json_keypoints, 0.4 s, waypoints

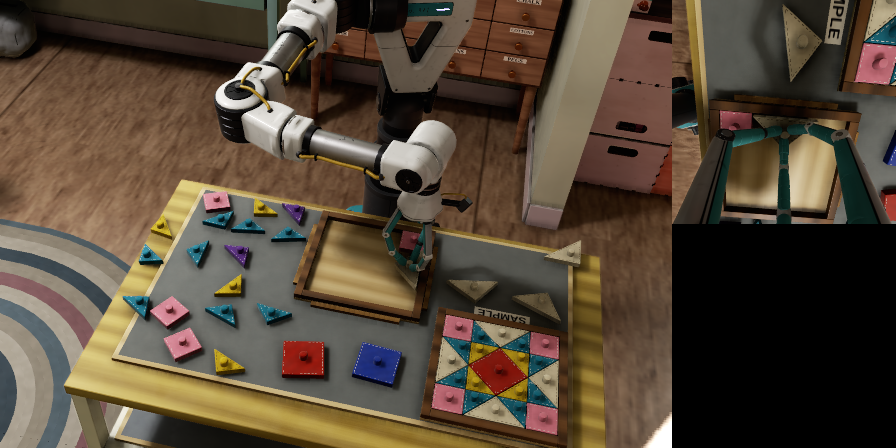R 538 -95 867, -1 0 -100, 71 -71 0, 9, tips 0 -10 199, 10 6 199, -10 6 199. Base. Camera 1579 -434 1992, -71 13 -69, 13 99 5
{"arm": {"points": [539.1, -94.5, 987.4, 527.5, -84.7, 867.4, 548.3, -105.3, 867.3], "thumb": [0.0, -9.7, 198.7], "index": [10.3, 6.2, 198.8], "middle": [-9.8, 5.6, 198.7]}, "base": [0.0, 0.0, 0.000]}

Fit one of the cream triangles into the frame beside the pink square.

{"arm": {"points": [538.8, -93.1, 977.9, 530.5, -86.5, 858.0, 544.6, -100.6, 857.9], "thumb": [0.0, 2.6, 194.2], "index": [-7.5, -3.0, 191.8], "middle": [8.2, -2.4, 191.7]}, "base": [0.0, 0.2, 0.000]}
